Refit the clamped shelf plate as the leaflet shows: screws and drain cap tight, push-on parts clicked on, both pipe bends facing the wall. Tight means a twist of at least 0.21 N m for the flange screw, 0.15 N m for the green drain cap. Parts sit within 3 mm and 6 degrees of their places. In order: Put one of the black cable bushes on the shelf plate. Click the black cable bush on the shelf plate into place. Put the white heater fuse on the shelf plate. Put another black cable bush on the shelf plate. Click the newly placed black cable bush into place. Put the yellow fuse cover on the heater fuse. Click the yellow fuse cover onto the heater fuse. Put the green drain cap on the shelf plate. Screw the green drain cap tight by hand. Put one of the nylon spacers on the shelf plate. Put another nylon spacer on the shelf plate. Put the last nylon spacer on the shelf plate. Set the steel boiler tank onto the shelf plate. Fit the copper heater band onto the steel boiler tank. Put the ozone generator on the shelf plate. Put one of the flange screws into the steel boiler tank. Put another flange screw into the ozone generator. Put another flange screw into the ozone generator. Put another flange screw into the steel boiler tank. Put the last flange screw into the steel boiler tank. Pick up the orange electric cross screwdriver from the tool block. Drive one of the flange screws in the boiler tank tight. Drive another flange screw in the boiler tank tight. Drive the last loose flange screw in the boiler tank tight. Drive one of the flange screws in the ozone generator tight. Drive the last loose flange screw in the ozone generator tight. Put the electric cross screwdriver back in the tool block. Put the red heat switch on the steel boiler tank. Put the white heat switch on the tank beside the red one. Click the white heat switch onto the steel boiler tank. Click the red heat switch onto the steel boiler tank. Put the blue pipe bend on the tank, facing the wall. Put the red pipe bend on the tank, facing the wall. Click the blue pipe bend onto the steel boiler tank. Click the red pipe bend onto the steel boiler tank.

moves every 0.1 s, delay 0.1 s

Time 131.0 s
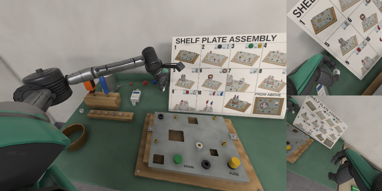C540 R618540259501600499523500597031t515524624i524570626m506570625r490540566l478539559e608531161 L513588376500600500460500408014t515469624i523439625m506440625r490458557l478459551e424546324 E534533

L509466470
L512480459e505492503
L514494454499500500500
L514509455
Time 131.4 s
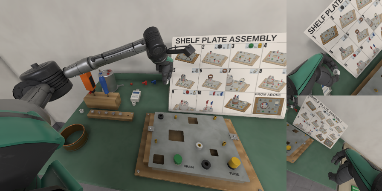C540 R618540258501600499523500597031t515524624i524570626m506570625r490540566l478539559e608531161 L517574365500600501460500408014t515469624i523439625m506440625r490457556l478458551e425542325 E534533

L513521459
L510533466
L508540474
L506540481
